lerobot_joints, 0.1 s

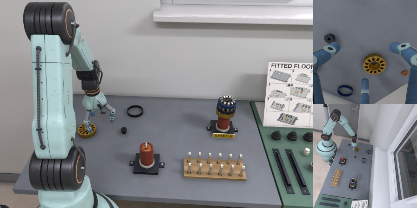R joints -2 18 124 -1 34 -94, 390 11 975, 0 -1 -100, -12 99 -1, 99, tips 0 -58 147, 50 29 147, -50 29 146. Torso joints 314. Base. Camera -472 -295 1755, 78 5 -62, 6 -100 -1
{"j1.pos": -1.9, "j2.pos": 17.7, "j3.pos": 124.0, "j4.pos": -1.3, "j5.pos": 33.7, "j6.pos": -94.1, "grip.pos": 70, "thumb_x.pos": 0.0, "thumb_y.pos": -58.1, "thumb_z.pos": 146.5, "index_x.pos": 49.9, "index_y.pos": 28.6, "index_z.pos": 146.5, "middle_x.pos": -49.6, "middle_y.pos": 28.9, "middle_z.pos": 146.2, "t1.pos": 313.8, "forward.pos": 0.0, "left.pos": 0.0, "turn_left.pos": 0.0}

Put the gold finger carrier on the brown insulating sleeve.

{"j1.pos": -7.5, "j2.pos": 22.2, "j3.pos": 118.6, "j4.pos": -0.8, "j5.pos": 34.6, "j6.pos": -90.3, "grip.pos": 70, "thumb_x.pos": 0.0, "thumb_y.pos": -58.4, "thumb_z.pos": 146.3, "index_x.pos": 50.2, "index_y.pos": 28.7, "index_z.pos": 146.5, "middle_x.pos": -50.3, "middle_y.pos": 29.1, "middle_z.pos": 146.0, "t1.pos": 313.8, "forward.pos": -0.1, "left.pos": -0.1, "turn_left.pos": 0.0}
